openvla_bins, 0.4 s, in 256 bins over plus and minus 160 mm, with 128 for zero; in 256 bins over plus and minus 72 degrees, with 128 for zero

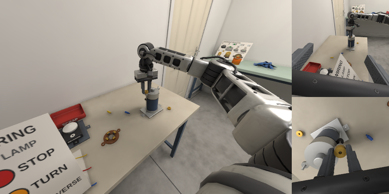R 1 -35 550, 0 81 59, -91 24 -33, 24. L -417 17 30, 54 -34 77, 77 57 -29, 110. Base. Head -29 36. Camera 476, 0 -81 -59

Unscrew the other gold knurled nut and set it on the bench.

128 128 128 128 100 108 0 128 128 128 128 128 128 255 128 128 128 128 128
